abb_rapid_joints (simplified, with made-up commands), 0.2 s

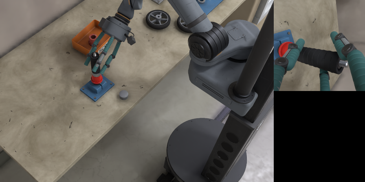R joints -70 74 49 111 49 69 -116, 446 358 942, -6 80 -59, -53 47 70, 63. Torso joints 786. Base. Camera -220 959 2064, 35 -46 -82, -76 -65 4
MoveAbsJ [-69.9,74.4,49.4,111.0,49.1,69.3,-115.9], v10, fine, tool0;
g_MoveTo 63.4;
Set_torso [786.5];
Set_base [0.0,0.0,0.0];

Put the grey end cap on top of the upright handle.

g_MoveTo 66.6;
